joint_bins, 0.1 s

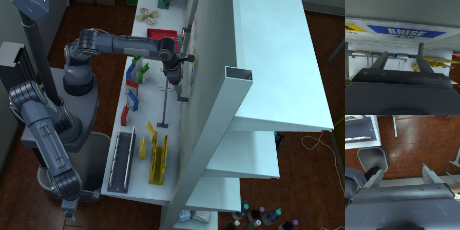R joints 51 -3 -5 93 -12 73 -54, 226 -549 223, 0 0 -100, 0 -100 0, 110. L joints -63 55 -75 58 31 76 4, 579 9 324, 39 0 -92, 0 -100 0, 80. Torso joints 561. Base. Camera 459 -895 1436, 7 55 -83, 99 7 13

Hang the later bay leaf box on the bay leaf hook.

128 128 128 128 128 128 128 255 129 125 127 122 126 137 129 185 128 128 128 128
